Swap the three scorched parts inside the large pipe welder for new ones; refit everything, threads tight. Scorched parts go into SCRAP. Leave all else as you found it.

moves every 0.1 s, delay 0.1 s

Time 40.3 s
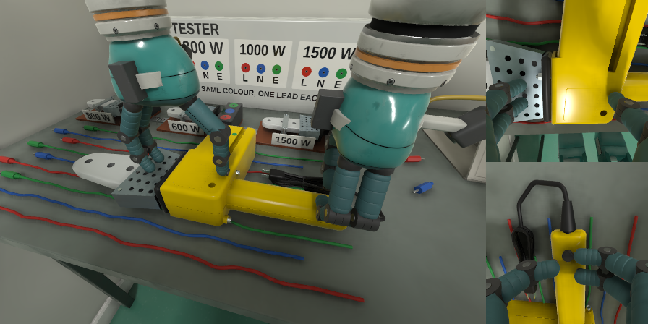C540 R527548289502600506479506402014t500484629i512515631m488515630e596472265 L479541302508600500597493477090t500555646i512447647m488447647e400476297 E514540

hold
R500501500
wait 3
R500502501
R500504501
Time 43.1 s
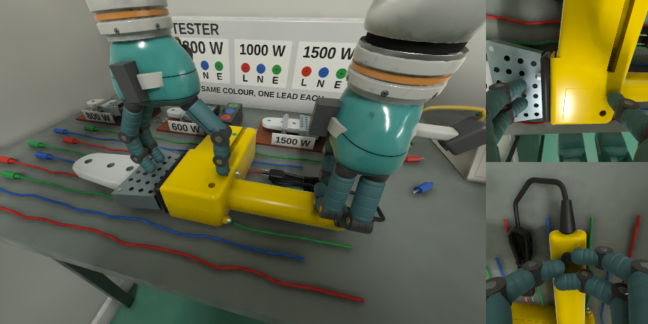C540 R527549289501600505479505402000t500489630i512512631m488495624e596474265 L479541302507600500597493477090t500554645i512447647m488447647e401476297 E514540

Rt500525478i500473483m500492495
Lt500492502
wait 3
R500502499
R500501499
hold
R500500500t500526477i500472481m500492495
hold
R500499499
R500499499
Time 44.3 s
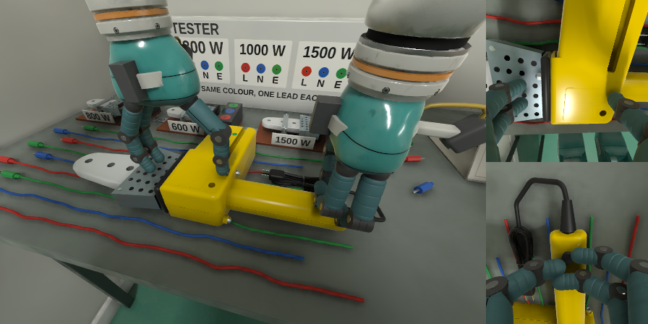C540 R527549289501600505479505402000t500490632i512512633m488493624e596473265 L479541302507600500597493477090t500555646i512447647m488447647e401476297 E514540

R500499500i500471479m500492494
hold
R500499500
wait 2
R500498500t500525477i500472480m500493495
R500497500t500524478i500472481m500494496
Rt500524479i500473482m500495497
hold
Rt500523480
hold
Rt500524479m500494496
R500497501t500524478i500473480
R500496500
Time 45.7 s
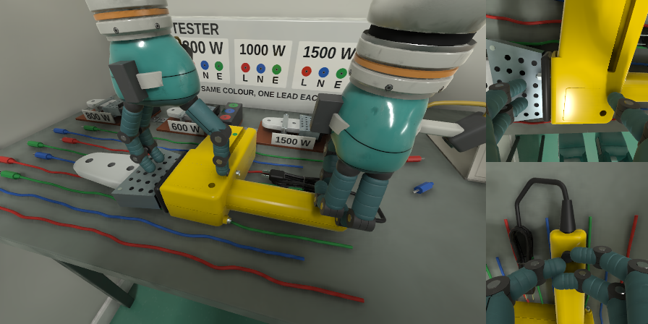C540 R527548288501600505479505402000t500490633i512512635m488493625e596473265 L479541302507600500597493476090t500555646i512447647m488447647e401476297 E514540

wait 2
Rt500525478i500472479m500493495
Lt500492502
Rt500526476i500470477m500492494
R500496501t500526474i500469476m500491493
R500495501t500527473i500469474m500490492
Ri500468474
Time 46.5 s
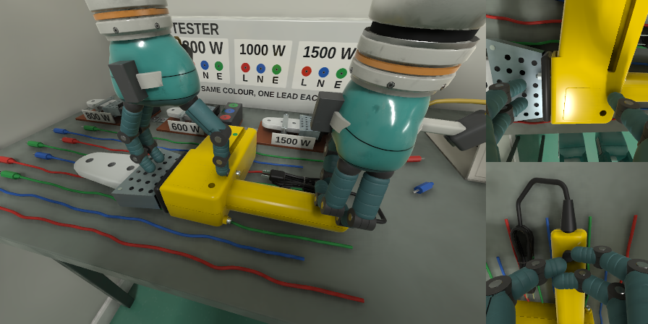C540 R527547289501600506479506402000t500491633i512513636m488492625e596472265 L479541302507600500597493476090t500555646i512447647m488447647e401476297 E514540

hold
hold
hold
Rt500526475
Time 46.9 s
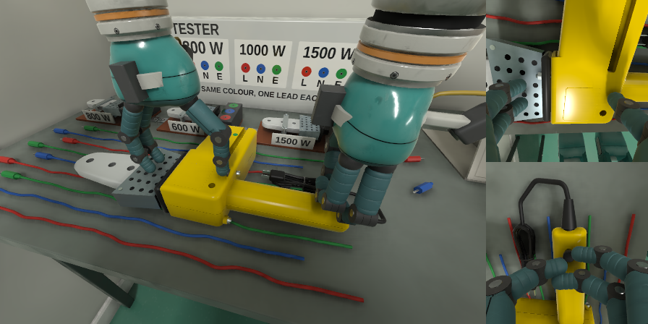C540 R529547287501600505478505403000t500492633i512513636m488492625e598472263 L480542301507600500597493476090t500555646i512447647m488447647e402476296 E514540

Lt500492501
R501501500
Rt500526476i500467472m500491493
hold
R500501501 L496516497
hold
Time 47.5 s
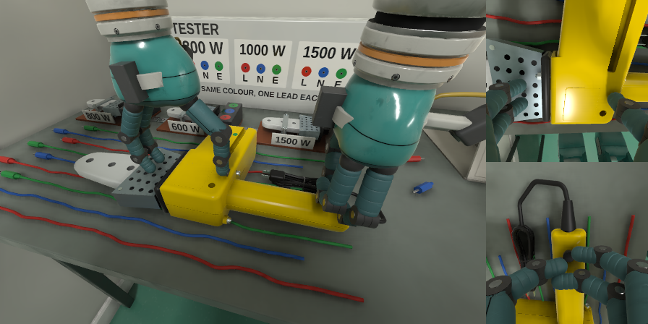C540 R527547288501600505479505402000t500492633i512513636m488492624e596472265 L479541302507600500597493477090t500555645i512447647m488447647e401476297 E514540

hold
R500498501t500523480i500470476m500493496
R500496501t500520483i500472478m500495497 Lt500493502
R500495501t500517487i500475481m500498499
R501495501t500515489i500477483m500499500
